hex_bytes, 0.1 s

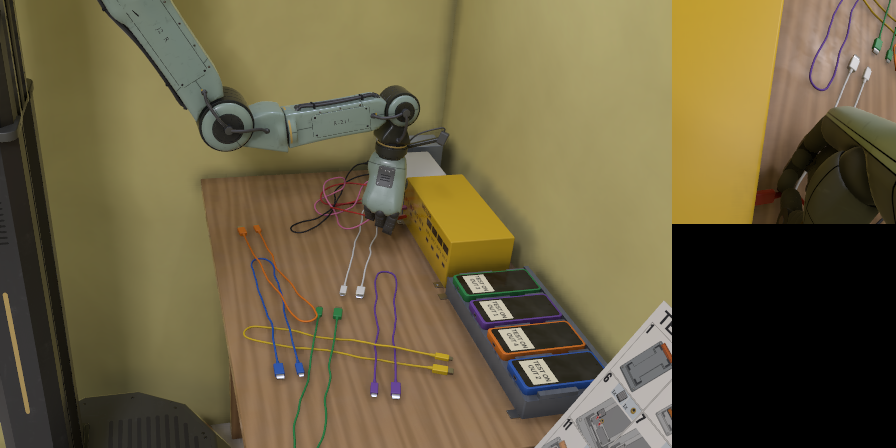R 156 798 1440, 8 86 50, -24 50 -83, 0, tips 16 50 129, 25 62 132, 9 54 76, -13 52 67. Base. Camera 830, 2 49 87, 100 -5 0

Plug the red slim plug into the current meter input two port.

800800800800800800FFC800800800800800800800800800800800800800800800
